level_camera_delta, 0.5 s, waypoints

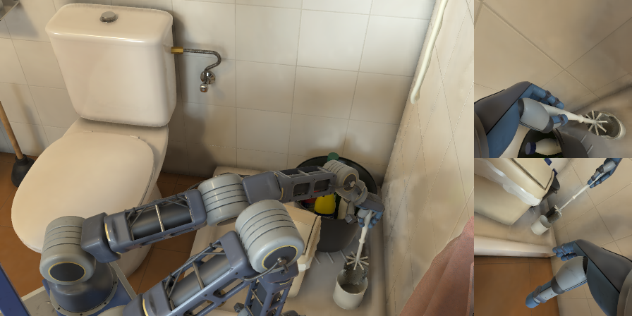R 120 1224 609, 0 100 0, 82 0 57, 81, tips 13 -10 103, 18 89 104, 3 90 105, -11 90 102. L 356 1101 868, 0 100 0, -98 0 -18, 9, tips 13 -24 104, 20 -43 105, 5 -48 105, -9 -36 47. Camera 1525, 0 70 71, 100 0 0

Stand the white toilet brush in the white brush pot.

R500500500 L501559500500500500491t501489497i498505498m499504498r500500500
